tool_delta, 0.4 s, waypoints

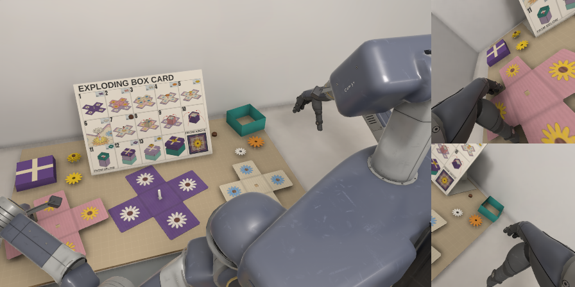R 321 643 917, 0 100 0, -48 0 87, 96, tips 15 -12 123, 21 106 124, 4 106 125, -13 107 122, -28 104 102. L -485 786 548, 0 100 0, 53 0 -85, 96, tips 15 12 123, 21 -106 124, 4 -106 125, -13 -107 122, -28 -104 102. Camera 816, 1 64 77, 100 -2 0

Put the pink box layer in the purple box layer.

R500500500500500500500 L500500505500500500500
